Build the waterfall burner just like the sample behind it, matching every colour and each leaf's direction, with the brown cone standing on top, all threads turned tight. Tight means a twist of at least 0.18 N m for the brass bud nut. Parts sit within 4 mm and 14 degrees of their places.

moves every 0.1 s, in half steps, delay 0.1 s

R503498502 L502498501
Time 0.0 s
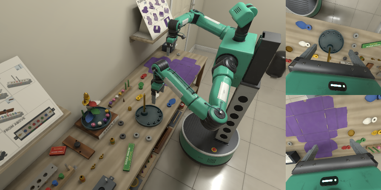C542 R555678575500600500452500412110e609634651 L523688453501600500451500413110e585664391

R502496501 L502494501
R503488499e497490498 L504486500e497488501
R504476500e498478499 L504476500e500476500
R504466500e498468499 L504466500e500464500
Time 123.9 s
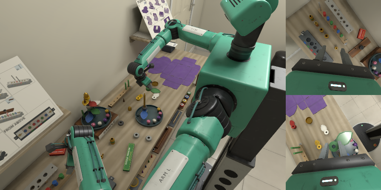C542 R510689478540586531561501421032e548611527 L422682340458591492481499598051e490616264

R509486477498518499500
R507488483500514500500
R506490490500510500500
R504494493500506500500
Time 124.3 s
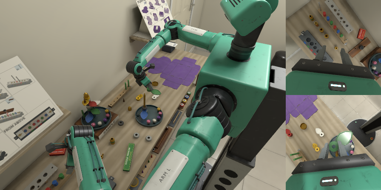C542 R512685473545586524548500412032e547612527 L422682340458591492481499598051e490616264

R503496495500504500500
hold
hold
hold
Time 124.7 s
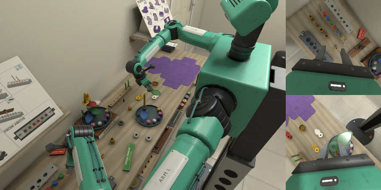C542 R512685472545586523545500411032e547612526 L422682340458591492481499598051e490616264

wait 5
R491500495
R479502488
R469504482
R464510481
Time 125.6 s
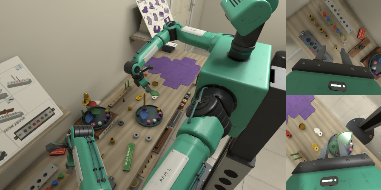C542 R508685470546586523545500410032e545612525 L422682340458591492481499598051e491616264

R475518488
R493524496
R503524502
R503520502
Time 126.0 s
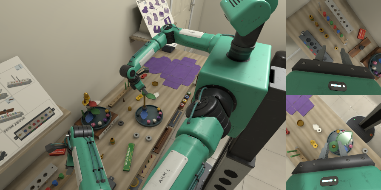C542 R504690467546586523545500410032e541615520 L422682340458591492481499598051e490616264

R503518499
R503524499e495510493
R504544500e494520490
R503560502e494532487
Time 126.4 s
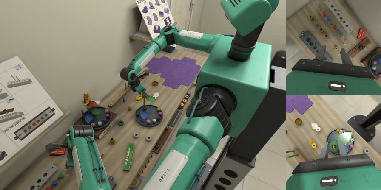C542 R504695467545586523545500411032e541618519 L422682340458591492481499598051e490615264

R503572502e496542486
R503576502e496544484
R504572500
R504558500
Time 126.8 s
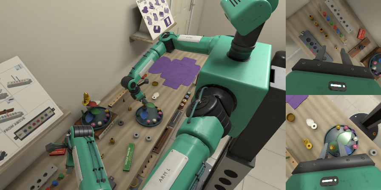C542 R504711467546586522544500410032e540626517 L422682340458591492481499598051e490615264

R503540502
R503524502
R504510500
R504502500
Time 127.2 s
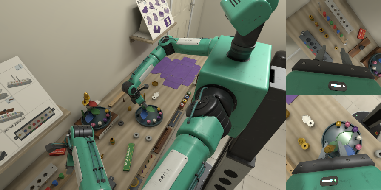C542 R504719467545586522545500411032e540632514 L422682340458591492481499598051e490615264

hold
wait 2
R503502502500500500515
hold
R504500500
